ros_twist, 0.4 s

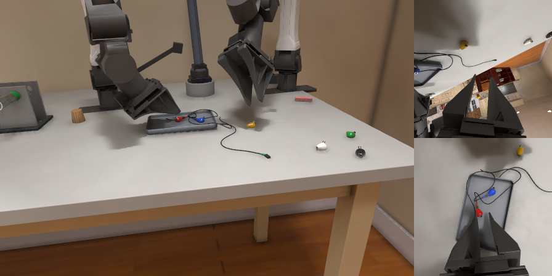R 289 -123 845, -12 49 -86, 96 28 3, 25. L 386 47 877, 66 -35 -66, 72 55 42, 30. Camera 945 -182 1047, -90 19 -40, 22 97 -4

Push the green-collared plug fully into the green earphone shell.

right_twist: {linear: {x: 0.072, y: 0.015, z: 0.045}, angular: {x: -0.19, y: -0.50, z: 0.42}}
right_gripper: {position: 0.018}
left_twist: {linear: {x: 0.080, y: 0.165, z: 0.010}, angular: {x: -0.14, y: 0.45, z: 0.38}}
left_gripper: {position: 0.030}
